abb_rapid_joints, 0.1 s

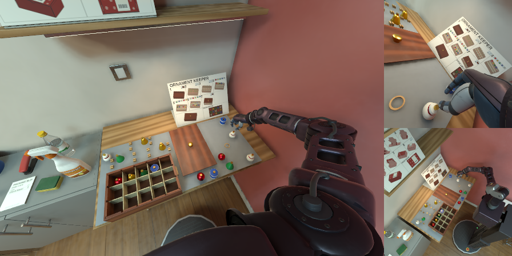R joints 54 69 -84 65 129 -27 -55, 502 -440 117, 6 3 -100, 93 35 7, 9, tips 12 24 104, 13 54 106, 6 36 62, -9 33 55, -19 34 49. Torso joints 828. Base. Head -20 50. Camera 123 -31 704, 60 -22 -77, -34 -94 0
MoveAbsJ [54.0,68.9,-83.7,64.8,128.6,-27.3,-55.2], vmax, fine, tool0;
g_MoveTo 8.7;
Set_thumb [12.3,24.0,104.4];
Set_index [12.9,54.4,105.6];
Set_middle [5.5,36.2,62.3];
Set_ring [-8.6,33.3,55.2];
Set_little [-18.6,34.1,48.5];
Set_torso [827.5];
Set_base [0.0,0.0,0.0];
Set_head [-20.0,50.1];

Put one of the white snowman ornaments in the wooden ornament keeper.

MoveAbsJ [50.6,66.1,-80.3,58.4,132.3,-29.1,-61.3], vmax, fine, tool0;
g_MoveTo 8.5;
Set_thumb [12.5,24.7,104.4];
Set_index [12.8,54.3,105.5];
Set_middle [4.7,36.7,61.9];
Set_ring [-8.7,33.4,55.3];
Set_little [-18.4,34.1,48.1];
Set_base [0.1,0.0,0.0];
